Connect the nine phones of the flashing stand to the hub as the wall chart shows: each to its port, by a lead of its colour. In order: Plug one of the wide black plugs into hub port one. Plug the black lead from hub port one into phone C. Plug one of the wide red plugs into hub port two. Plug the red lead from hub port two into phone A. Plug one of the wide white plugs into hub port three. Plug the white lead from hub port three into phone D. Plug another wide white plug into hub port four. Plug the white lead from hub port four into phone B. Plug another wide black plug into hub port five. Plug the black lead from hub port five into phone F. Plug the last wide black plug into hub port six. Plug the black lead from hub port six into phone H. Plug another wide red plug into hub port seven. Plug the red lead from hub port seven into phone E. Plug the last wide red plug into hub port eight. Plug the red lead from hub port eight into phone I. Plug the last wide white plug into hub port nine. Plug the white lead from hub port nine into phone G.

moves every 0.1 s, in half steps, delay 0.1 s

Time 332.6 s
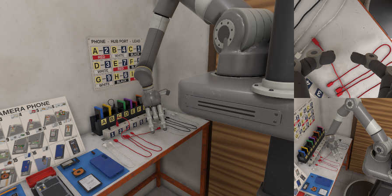C515 R509594480525597507501507400027t500474658i530625657m500525661r470625657e531438450

R496514530498470492500
R496516530499470490500
R496514530499470490500
R496514530497470489500
R496514530497472489500
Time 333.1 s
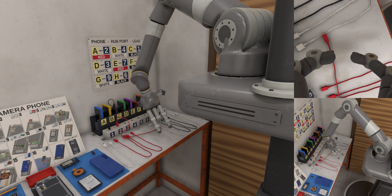C515 R508598488530594513531503405027t500474658i530625657m500525661r470625657e527445453

R496516530497472489500
R497516528497474489500
R497522524498478492500
R498528520498482492500
R499530513499488495500
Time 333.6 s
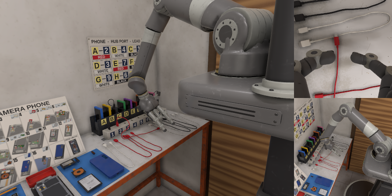C515 R508603496536592517553495415027t500474658i530625657m500525661r470625657e522453455

R499530506501494498500
R499524502
R500516500500498500500
R500506500
hold
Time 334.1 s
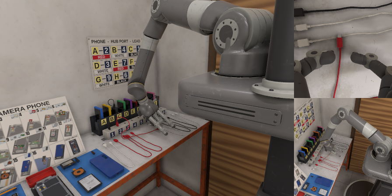C515 R507610498537591519557494418027t500474658i530625657m500525661r470625657e519459456

hold
hold
R502500504
R506498506
R511498509500502500500e515500507
R514496511
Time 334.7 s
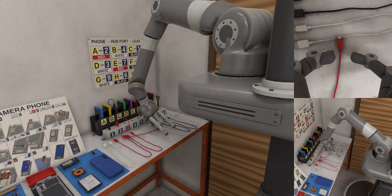C515 R508609498537591519557494418027t500474658i530625657m500525661r470625657e520459456

R515498514
R512500512
R508502507
R506502506
R503502502
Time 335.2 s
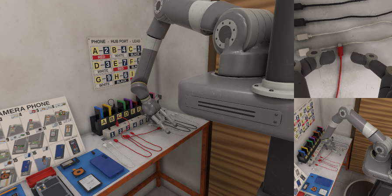C515 R511609501537591518556494418027t500474658i530625657m500525661r470625657e523460458

hold
hold
hold
R500506500
R500512500
R500520500
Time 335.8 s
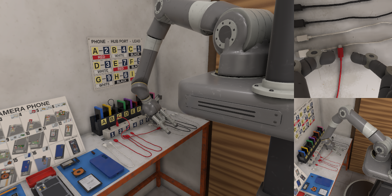C515 R512610501537591519556494417027t500474658i530625657m500525661r470625657e523460458

R499524502
R501524503
R500520500
R500514500
R500510500
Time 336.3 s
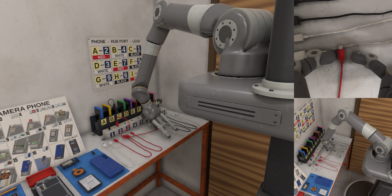C515 R512616502537591518556494417027t500474658i530625657m500525661r470625657e521466459

hold
hold
Rt500505501m500495500
Rt500506501
Rm500494500
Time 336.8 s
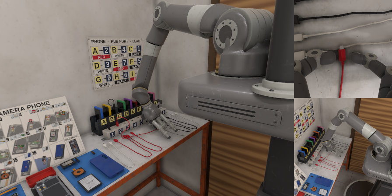C515 R512617502537591519556494417024t500476657i530625657m500523661r470625657e521466459

Rm500494500
Rt500502500m500494499
Rt500502500m500494499
Rt500503500m500495499
Rt500503500m500495500
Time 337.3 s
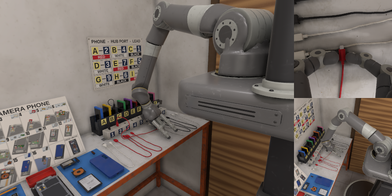C515 R512617502537591519556494417010t500480657i530625657m500514660r470625657e521466459

Rt500504500m500496500
Rt500501499i500499501m500496498r500499501
Rt500501499i500497502r500497503
Ri500497503m500496497r500496503
Ri500497503r500496503
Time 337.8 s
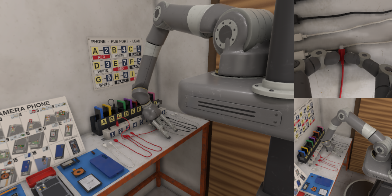C515 R512617502537591519556494417007t500482657i530622659m500512660r470624657e521466459

Rt500503499i500495504m500496498
Ri500498502r500493505
Ri500505496r500504496
Ri500505496r500507494
Ri500505496r500506494
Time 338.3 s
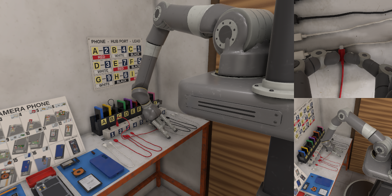C515 R512617502537591518556493418007t500482657i530620661m500512660r470623658e521467459

Rt500502500i500505496m500495498r500504497
Rr500499501
Ri500504496
hold
hold
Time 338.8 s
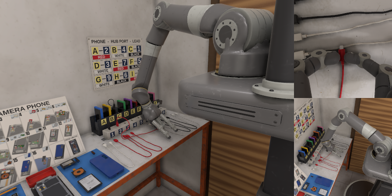C515 R512617502537591519556494417006t500482657i530626656m500512660r470627654e521466459

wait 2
R500496500
R500486500
R500476500r500499501
R500470500
R500464500
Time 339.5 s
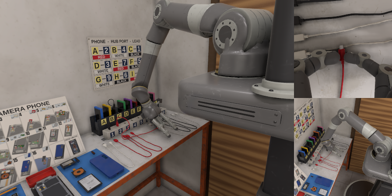C515 R512614502537591519556494418006t500482657i530626655m500512660r470627654e521464459

R500464500
R500478500
hold
R500500500
hold
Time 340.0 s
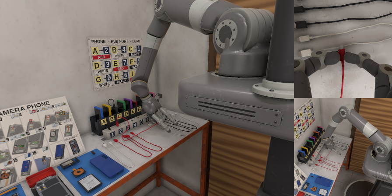C515 R512607502537591519556494418006t500482657i530626655m500512660r470626655e523458457

R500498500
R499494497503504499500
R497488493505508499500
R491476488510514499500
R488466481513518498500
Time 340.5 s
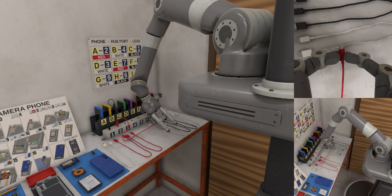C515 R511606501538591519554496416006t500482657i530626655m500512660r470626655e522457456

R486460477517522499500
R484456476520526498500e474468470
R482452475521528496500e473468467
R483452474523528497500e472470465
R485452475523526497500e472470462
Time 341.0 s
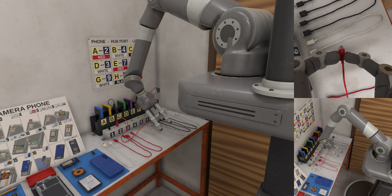C515 R507594495544586525533510406006t500482657i530626655m500512660r470626655e515448448

R485452475522526499500
R482454475523526500500
R482454475523524500500
R482452475523524500500
R483452474523524500500
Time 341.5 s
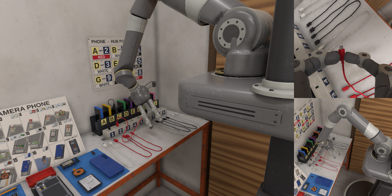C515 R503581488551580532509532406006t500482657i530626655m500512660r470626655e508440438

R483454474525524501500
R485454475525524501500
R485452475525524501500
R484452476527522502500
R482454475527520502500
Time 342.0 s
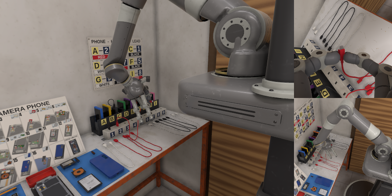C515 R498567481557573538487554417005t500482657i530626655m500511660r470626655e503433427

R482454475527522502500
R485452475527522502500
R485452475528520503500
R485452475528518503500
R482454475528518503500e491490472
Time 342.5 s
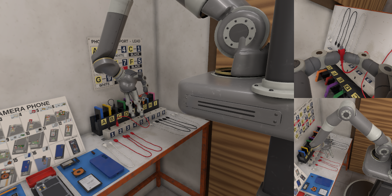C515 R494554474563564544470573438005t500482657i530626655m500511660r470626655e499428416

R482454475529518506500
R484454476529518506500
R485452475530518504500
R482452475530516504500
R484454476529516506500
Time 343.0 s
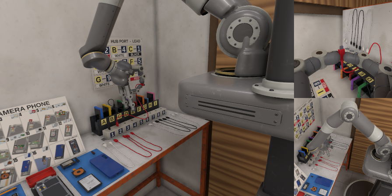C515 R489540467568554550457584467005t500482657i530626655m500511660r470626655e498425407

R485454475529516506500
R485454475531514507500
R484454476531514507500
R485458479527512505500
R490466482523510504500
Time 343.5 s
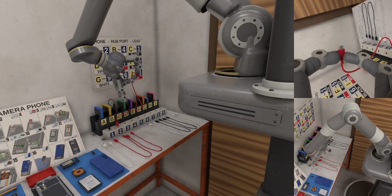C515 R485526460572544554448585500005t500482657i530626655m500511660r470626655e496422397

R494476487517506503500
R495486492511504502500
R498494496
hold
R500500500501500498500
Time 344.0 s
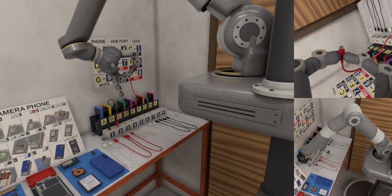C515 R483520457573539556445583514005t500482657i530626655m500511660r470626655e495422393

hold
hold
R507506497
R512512491501500503500
R520522479504500505500
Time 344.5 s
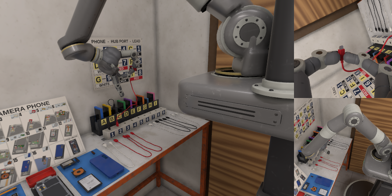C515 R483521457574538556446583515005t500482657i530626655m500511660r470626655e495422393

R526534472506500506500
R535544465508500507500
R541550459507500509500
R542552457507500509500
R541554459508500510500
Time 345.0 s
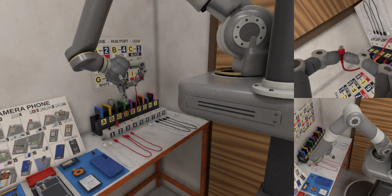C515 R492531449571539558441578520005t500482657i530626655m500511660r470626655e495422392

R537558462510500511500e485516505
R535562465510500511500
R533564468509500512500
R529566471511500513500
R526566472511500513500
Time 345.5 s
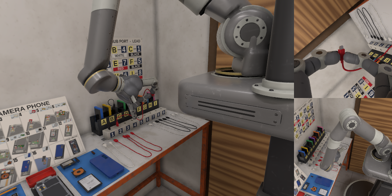C515 R502548438567539563434570527005t500482657i530626655m500511660r470626655e489428392

R526566472509500512500
R524558475507500511500
R520548482508500510500
R514534488505500508500
R508520491501500505500
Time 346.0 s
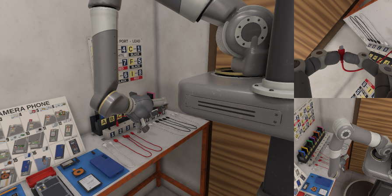C515 R509565431563539567427559534005t500482657i530626655m500511660r470626655e479440391

R505508496
R503502499
hold
hold
hold
R500494504
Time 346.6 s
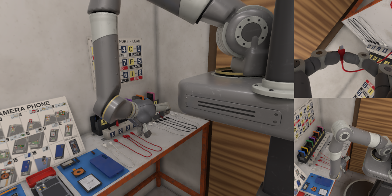C515 R510568430562540567426557534005t500482657i530626655m500511660r470626655e478442390

R498486508
R496478514
R497470521
R496466523
R497468521
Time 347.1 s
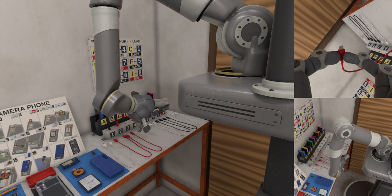C515 R509563433562540567426557534005t500482657i530626655m500511660r470626655e481438391

R497476517
R498484511
R499492506
hold
hold
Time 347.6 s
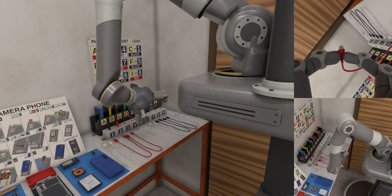C515 R508557437562540567426557534005t500482657i530626655m500511660r470626655e485432391

hold
R499490506
R497480512
R498472520
R497470524
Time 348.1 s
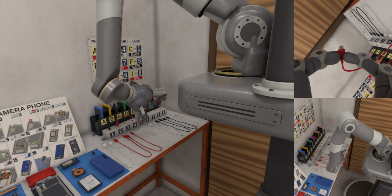C515 R508554439562540567426557534005t500482657i530626655m500511660r470626655e486431391

R495472520e520480510
R495478516
R499488509
R501496503
hold
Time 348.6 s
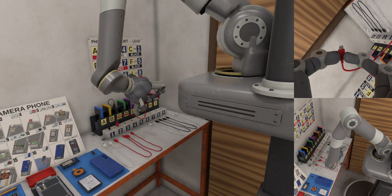C515 R507549444562541567426557534005t500482657i530626655m500511660r470626655e491426393

hold
R500502500497500501500
R499504502492498502500
R500504504484498504500
R501506505476496504500
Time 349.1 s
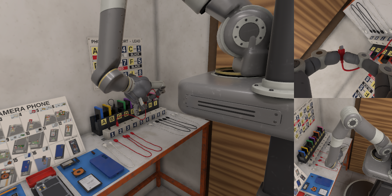C515 R507549444561544566425558531005t500482657i530626655m500511660r470626655e492425394

R502508508470494508500
R499510509466492510500
R500510507466492510500
R499510509466492510500
R499510509466490510500
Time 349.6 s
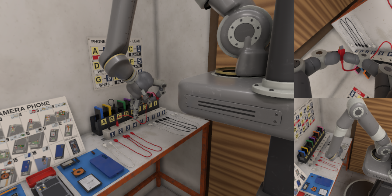C515 R506552445553566553419559508005t500482657i530626655m500511660r470626655e504416400

R501510510467490513500
R502510508467490513500
R501510510468488514500
R501510510468488514500
R501510510467488515500
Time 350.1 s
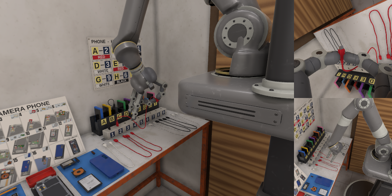C515 R506556447540585535414548481005t500482657i530626655m500511660r470626655e519409406

R501512510469486516500
R501512510471486517500
R501512510471486517500
R503512511471486517500
R504514509471486517500
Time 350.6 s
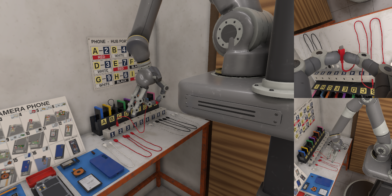C515 R506559449523597513413526458005t500482657i530626655m500511660r470626655e532407414

R504516509474486520500
R504526509480488518500
R507538509487492518500
R511554509495496516500
R516566508503502514500
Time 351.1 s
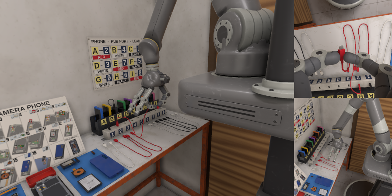C515 R507567452506600496416503445005t500482657i530626655m500511660r470626655e543411427

R518576509510506511500
R521578508514506508500
R517572506512506507500
R516562505510504506500
R511544504509504505500
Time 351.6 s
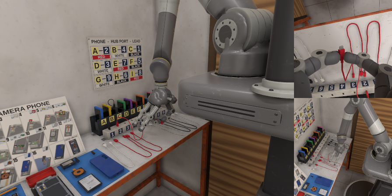C515 R511588454497600504414499449005t500482657i530626655m500511660r470626655e532421436

R507526504507502504500
R503510502
R503502499
hold
R500500500501500498500
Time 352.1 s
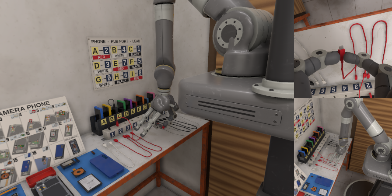C515 R513593455494600508413499450005t500482657i530626655m500511660r470626655e522426435

hold
hold
R497502505503500502500
R494502510506500506500
R490506517508498510500
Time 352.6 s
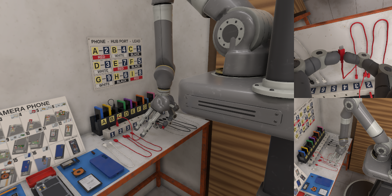C515 R512593456494599510413500450005t500482657i530626655m500511660r470626655e519427434

R488508523513498513500
R486508527517498518500
R485510526521496520500
R487512522521496520500
R491512518523498521500
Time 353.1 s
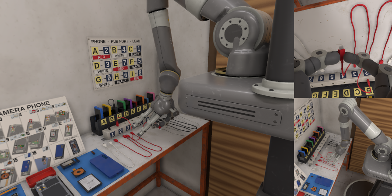C515 R508596463479595523415494448005t500482657i530626655m500511660r470626655e510432432

R496512511523498521500
R500510504523496521500
R502512501523496521500
R505514496523496521500
R506514490523496521500
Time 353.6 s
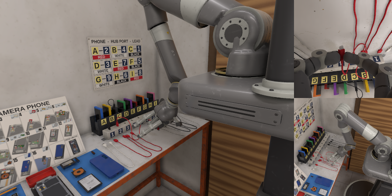C515 R507599465461583541418489444005t500482657i530626655m500511660r470626655e504445439

R511512486523498521500
R514512480524498522500
R515514474524496522500
R520516467521496520500
R526516460519498519500
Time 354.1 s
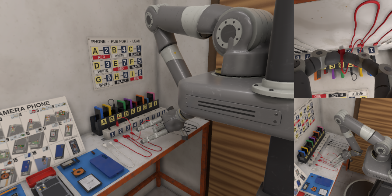C515 R510602460446564555422487439005t500482657i530626655m500511660r470626655e512468455

R535518453516498516500
R543522449512498512500
R546526446508500507500
R545532448502500504500
R538544460499498502500
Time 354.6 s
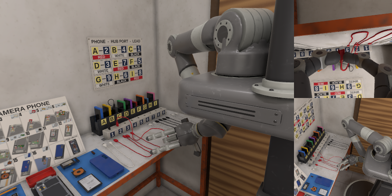C515 R521607447440553561424486437004t500483657i530626655m500510660r470626655e536497468

R528554473497498498500
R516564484494500494500e487552487
R507574492492500493500
R501578498492500493500
R500574500492500493500
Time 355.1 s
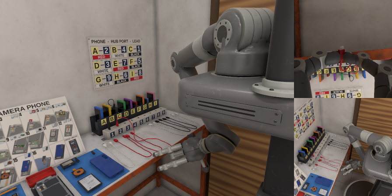C515 R526625442441557558424486437004t500483657i530626655m500510660r470626655e540515466

R501568498492502493500
R501560498494502494500
R501548498
R503536499
R502524501
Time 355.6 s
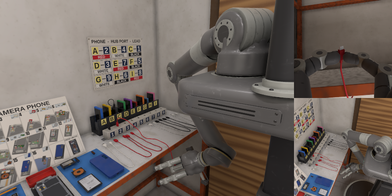C515 R526642441444561556423486438004t500483657i530626655m500510660r470626655e535526461

R500514500
R500506500
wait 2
Rm500498499
Rt500501500m500499500
Rt500499500m500501500
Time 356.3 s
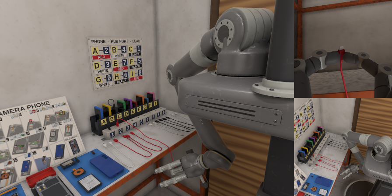C515 R527645441444561556423486438004t500483657i530626655m500510660r470626655e534528460

Rt500497500m500502500
Rt500496500m500504500
Rt500495501m500505500
Rt500488502i500499501m500514500r500499501
Rt500491501m500513500
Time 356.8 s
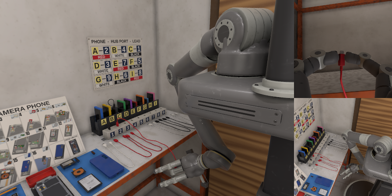C515 R527645441444561556423486438011t500479658i530626655m500514660r470626655e534528460

Rm500511500
Ri500499501r500499501
Rt500499499
hold
hold
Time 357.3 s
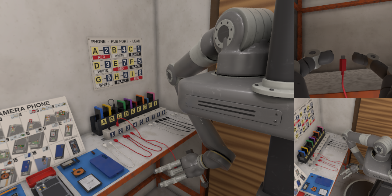C515 R527645441444561556423486438033t500471658i530625657m500527660r470625656e534528460

hold
hold
hold
hold
hold
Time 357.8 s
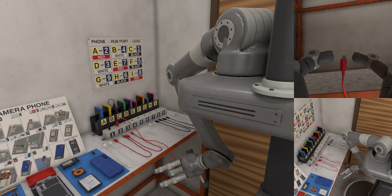C515 R527645441444561556423486438033t500471657i530625657m500527660r470625657e534528460

R506500494t500502500m500498499
R513500487499498497500t500505499i500496504m500493497r500496504
R516496484500494496500t500502500i500499500m500497499r500499500
R517490487500488493500t500505498i500496504m500492497r500496503
R515482490499478490500t500500501i500501499m500501502r500502498
